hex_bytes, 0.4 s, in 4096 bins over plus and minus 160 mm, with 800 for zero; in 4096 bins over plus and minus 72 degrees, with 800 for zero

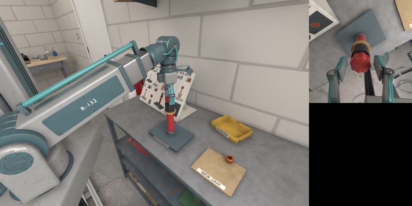R 42 311 568, 0 100 0, 21 0 -98, 56. Base. Camera 1336, -4 50 87, 100 9 0

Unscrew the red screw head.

800800800800800800D55800800800
